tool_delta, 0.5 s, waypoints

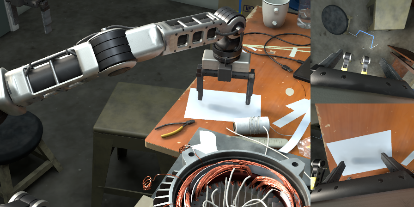R 144 770 1047, -1 100 1, 98 1 -19, 108. L -382 697 1326, 0 100 0, 87 0 -49, 110. Camera 1540, -2 60 80, 100 4 0

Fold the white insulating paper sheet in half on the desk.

R502505524499500500500 L500500500
